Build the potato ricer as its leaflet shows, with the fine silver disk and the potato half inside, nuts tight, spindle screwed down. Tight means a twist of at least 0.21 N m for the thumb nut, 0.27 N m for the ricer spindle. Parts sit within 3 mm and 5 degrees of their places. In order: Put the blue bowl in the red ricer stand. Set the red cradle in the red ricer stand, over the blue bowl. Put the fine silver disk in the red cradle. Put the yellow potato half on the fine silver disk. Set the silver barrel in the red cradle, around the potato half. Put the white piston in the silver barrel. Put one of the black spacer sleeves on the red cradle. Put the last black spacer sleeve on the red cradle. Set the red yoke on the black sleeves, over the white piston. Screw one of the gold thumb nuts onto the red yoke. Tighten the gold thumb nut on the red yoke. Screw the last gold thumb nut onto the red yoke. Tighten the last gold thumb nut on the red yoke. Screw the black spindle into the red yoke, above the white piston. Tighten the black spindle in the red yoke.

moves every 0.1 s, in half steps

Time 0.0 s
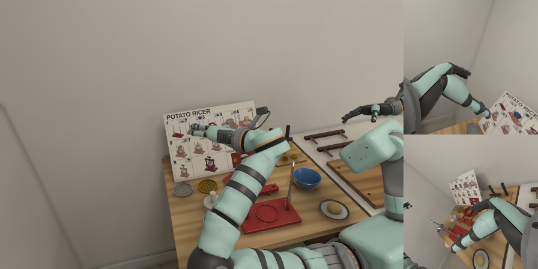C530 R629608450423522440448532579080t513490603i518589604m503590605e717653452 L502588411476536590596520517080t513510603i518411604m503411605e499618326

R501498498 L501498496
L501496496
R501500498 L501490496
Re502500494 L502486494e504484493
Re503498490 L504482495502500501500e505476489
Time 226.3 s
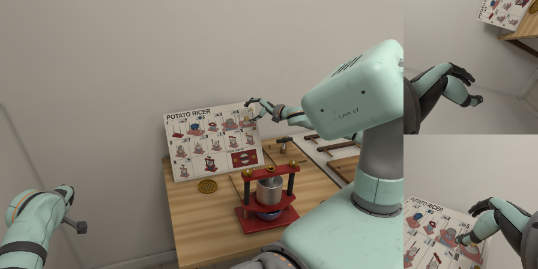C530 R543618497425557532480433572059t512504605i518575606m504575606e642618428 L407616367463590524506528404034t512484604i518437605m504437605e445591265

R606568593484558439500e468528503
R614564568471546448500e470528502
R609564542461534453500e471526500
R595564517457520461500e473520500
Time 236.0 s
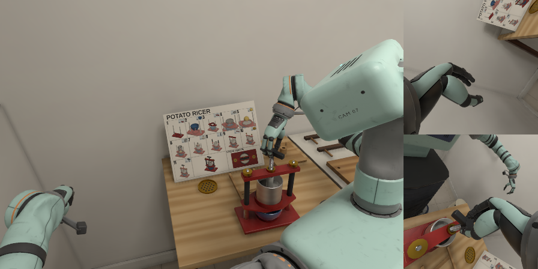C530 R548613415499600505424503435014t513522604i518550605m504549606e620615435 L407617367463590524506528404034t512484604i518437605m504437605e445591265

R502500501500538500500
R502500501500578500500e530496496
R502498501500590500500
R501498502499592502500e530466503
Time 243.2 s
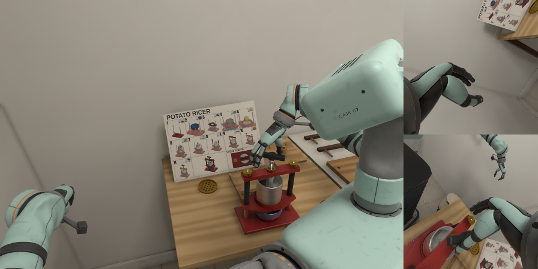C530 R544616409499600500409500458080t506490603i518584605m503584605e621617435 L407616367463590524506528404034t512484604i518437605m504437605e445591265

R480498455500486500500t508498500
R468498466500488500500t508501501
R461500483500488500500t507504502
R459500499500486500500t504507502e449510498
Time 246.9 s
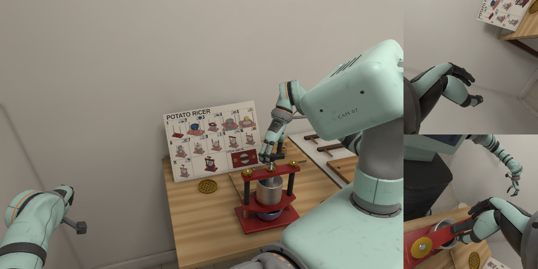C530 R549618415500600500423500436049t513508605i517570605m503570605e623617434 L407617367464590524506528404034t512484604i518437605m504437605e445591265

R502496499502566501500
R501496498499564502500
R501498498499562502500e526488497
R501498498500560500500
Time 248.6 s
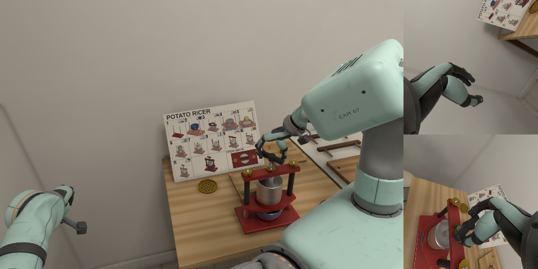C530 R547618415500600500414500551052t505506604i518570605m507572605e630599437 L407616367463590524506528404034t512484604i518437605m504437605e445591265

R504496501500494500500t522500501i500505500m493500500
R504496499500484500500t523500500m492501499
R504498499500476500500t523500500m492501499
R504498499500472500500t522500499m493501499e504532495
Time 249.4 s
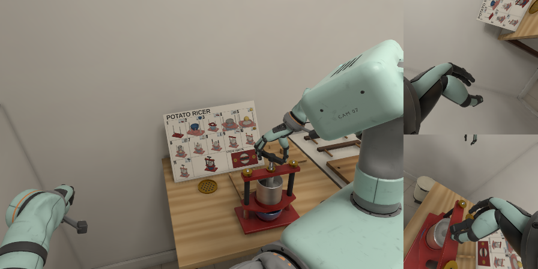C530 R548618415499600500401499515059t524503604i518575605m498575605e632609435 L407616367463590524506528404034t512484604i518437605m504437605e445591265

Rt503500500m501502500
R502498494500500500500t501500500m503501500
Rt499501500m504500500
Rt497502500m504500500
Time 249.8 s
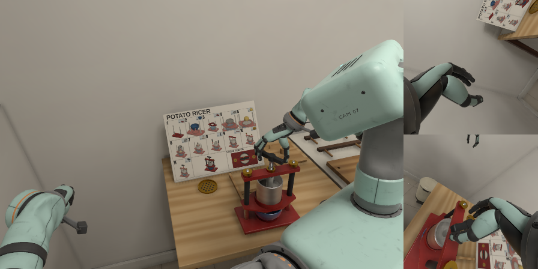C530 R548618415499600500401499513061t524502604i518575605m501576605e632609435 L407616367463590524506528404034t512484604i518437605m504437605e445591265

Rt496502500
Rt495502500
R502488501t495502500
R502470499t494501500
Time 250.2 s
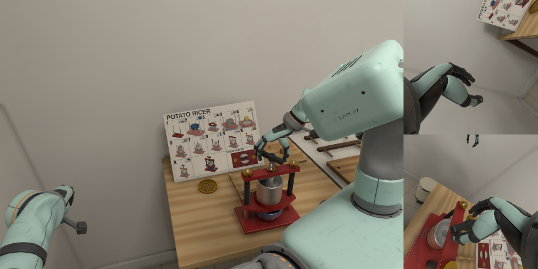C530 R548617415500600500401500513059t519503604i518575605m503576605e632608435 L407616367463590524506528404034t512484604i518437605m504437605e445591265

R506456502502500501500t494500500e494472507
R510450509508500502500
R522448523513500506500t497499500
R542448543519500507500
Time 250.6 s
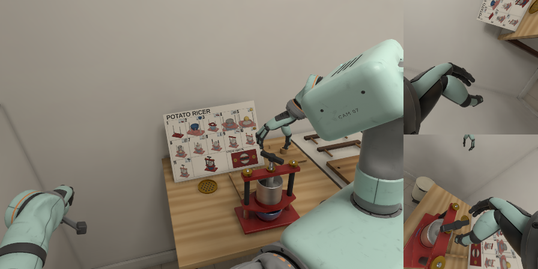C530 R550607418497600506401497513059t513504604i518575605m503576605e633601435 L406617367464590524506528404034t512484604i518437605m504437605e445591265

R555456562519500507500e549502481
R561464570517500507500e550516477
R562474572517500505500e546522476
R562480574517502505500e538530476
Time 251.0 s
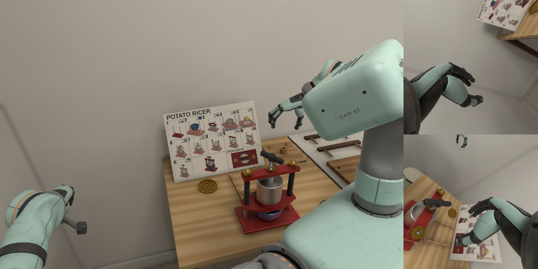C530 R562599433492598519401489512060t513503604i518575605m503576605e645604431 L407616367463590524506528404034t512484604i518437605m504437605e445591265

R560488574517502505500e529538477
R561496572517500505500e521548477
R553506561519500506500e510556478
R538518542519502506500e500562479
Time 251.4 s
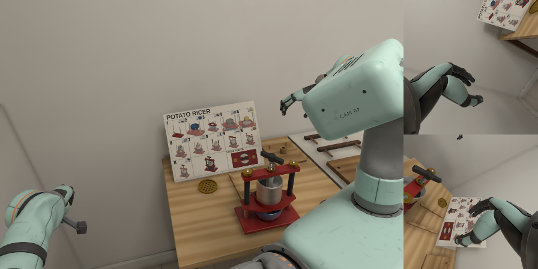C530 R574597449486594531402482510060t513503604i518575605m503576605e650614425 L407616367463590524506528404034t512484604i518437605m504437605e445591265

R522520523516502503500
R510510509
hold
hold
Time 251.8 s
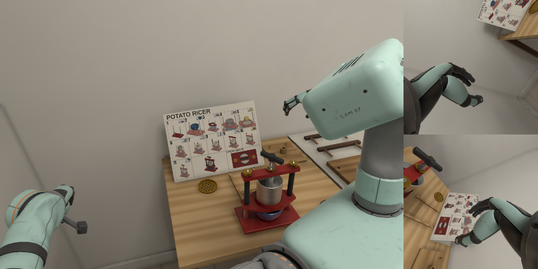C530 R577600452485591538402480510060t513503604i518575605m503576605e650621423 L407616367463590524506528404034t512484604i518437605m504437605e445591265

hold
hold
hold
hold
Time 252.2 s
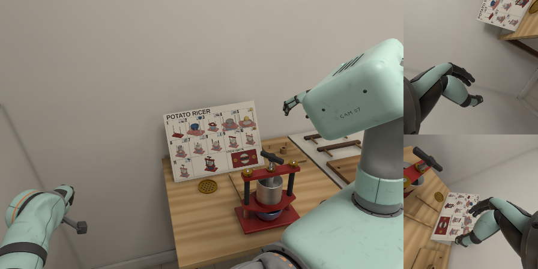C530 R577600452485591538402480510060t513503604i518575605m503576605e650620423 L407616367463590524506528404034t512484604i518437605m504437605e445591265

hold
hold
hold
hold
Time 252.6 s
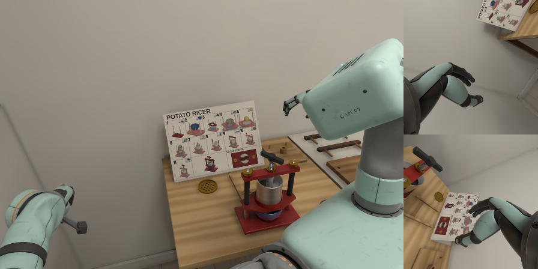C530 R577600452485591538402480510060t513503604i518575605m503576605e650620423 L407616367463590524506528404034t512484604i518437605m504437605e445591265

done
